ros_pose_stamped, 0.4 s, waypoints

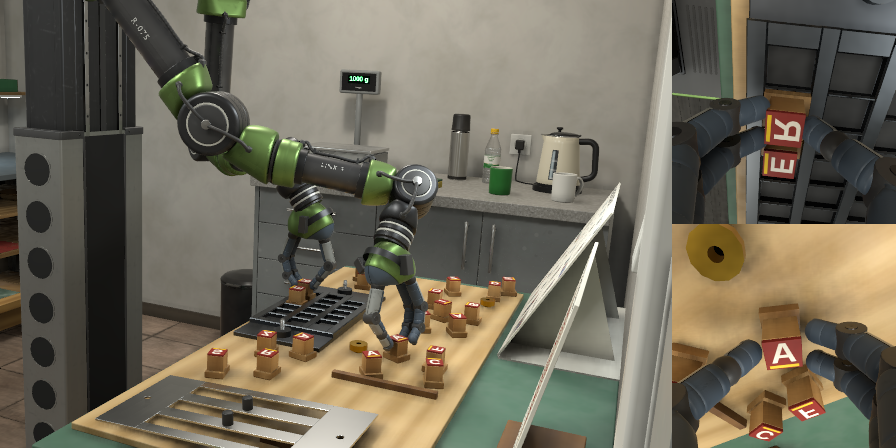R 621 -122 47, 20 -6 -98, 44 90 4, 28, tips 0 -23 145, 12 22 147, -12 22 147. L 376 52 60, -6 -1 -100, 100 0 -6, 19, tips 0 19 145, 12 -17 147, -12 -17 147. Base. Camera 937 -1173 442, -37 91 -19, 92 39 5
right_pose: {position: {x: 0.6212, y: -0.1215, z: 0.0467}, orientation: {x: 0.228, y: 0.968, z: -0.005, w: 0.106}}
right_gripper: {position: 0.0282}
right_thumb: {thumb_x: 0.0000, thumb_y: -0.0233, thumb_z: 0.1452}
right_index: {index_x: 0.0115, index_y: 0.0222, index_z: 0.1466}
right_middle: {middle_x: -0.0115, middle_y: 0.0219, middle_z: 0.1468}
left_pose: {position: {x: 0.3762, y: 0.0519, z: 0.0600}, orientation: {x: -0.706, y: -0.708, z: 0.023, w: 0.017}}
left_gripper: {position: 0.0188}
left_thumb: {thumb_x: 0.0000, thumb_y: 0.0186, thumb_z: 0.1449}
left_index: {index_x: 0.0115, index_y: -0.0173, index_z: 0.1466}
left_middle: {middle_x: -0.0115, middle_y: -0.0174, middle_z: 0.1466}
base: {forward: 0.0000, left: 0.0000, turn_left: 0.000}

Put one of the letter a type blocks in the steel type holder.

right_pose: {position: {x: 0.6208, y: -0.1213, z: 0.0457}, orientation: {x: 0.222, y: 0.969, z: -0.009, w: 0.107}}
right_gripper: {position: 0.0061}
right_thumb: {thumb_x: 0.0000, thumb_y: -0.0170, thumb_z: 0.1453}
right_index: {index_x: 0.0115, index_y: 0.0143, index_z: 0.1466}
right_middle: {middle_x: -0.0115, middle_y: 0.0131, middle_z: 0.1468}
left_pose: {position: {x: 0.3757, y: 0.0518, z: 0.0534}, orientation: {x: -0.706, y: -0.708, z: 0.023, w: 0.016}}
left_gripper: {position: 0.0038}
left_thumb: {thumb_x: 0.0000, thumb_y: 0.0062, thumb_z: 0.1400}
left_index: {index_x: 0.0115, index_y: -0.0072, index_z: 0.1430}
left_middle: {middle_x: -0.0115, middle_y: -0.0070, middle_z: 0.1432}
base: {forward: 0.0005, left: 0.0001, turn_left: 0.000}
